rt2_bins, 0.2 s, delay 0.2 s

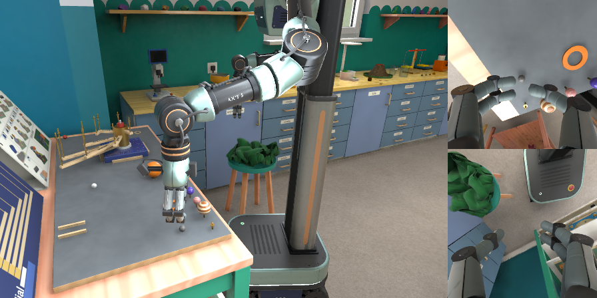R 174 -254 47, 0 -4 -100, 13 99 -3, 60, tips 0 -39 146, 12 38 146, -12 38 146. L 371 615 60, 0 0 -100, -10 -100 0, 18, tips 0 18 129, 12 -17 131, -12 -17 131. Base. Camera 291 1215 477, -3 -92 -39, -100 3 1

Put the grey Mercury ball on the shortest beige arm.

0 128 128 128 128 128 128 134 128 128 128 128 128 128 128 128 128 128 127 128 128 128 128 219 128 128 128 128 128 128 128 128 128 128 128 128
